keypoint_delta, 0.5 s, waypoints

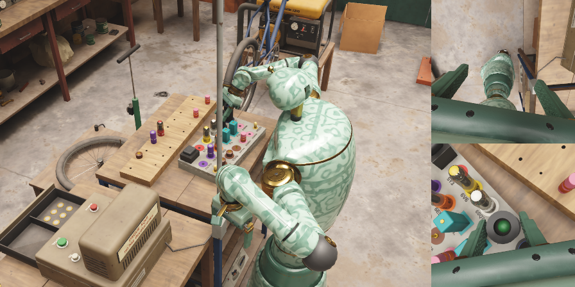R 18 1272 1750, -49 83 -25, -45 0 89, 52. L 42 1056 881, 0 100 1, -72 0 69, 110. Base. Camera 1390, 0 64 77, 100 0 0

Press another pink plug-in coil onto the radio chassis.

R487447509494500505502501508 L500500500 B500500500
